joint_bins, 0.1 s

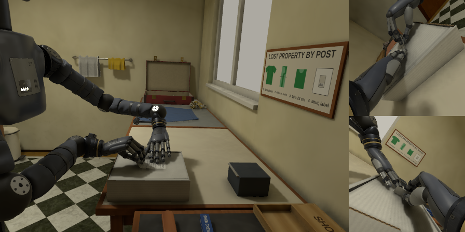R joints 35 24 -88 112 -49 -82 91, 484 10 99, 73 10 -67, 67 4 74, 0, tips 15 40 124, 21 51 125, 4 51 124, -12 46 121, -28 49 110. L joints 42 35 -50 81 93 -64 -75, 546 111 44, 16 -19 -97, 8 98 -18, 30, tips 56 -104 74, 27 -144 96, 4 -153 102, -17 -144 98, -40 -120 89. Torso joints 680. Base. Camera 557 -754 442, 5 97 -23, 100 -4 5

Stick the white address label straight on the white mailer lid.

128 129 128 128 128 128 128 0 128 125 129 128 130 128 128 129 128 128 129 129 128 128 128 128 128 128 128 128 128 128 40 128 128 128 128 129 129 128 128 128 128 128 128 128 128 128 128 128 128 128
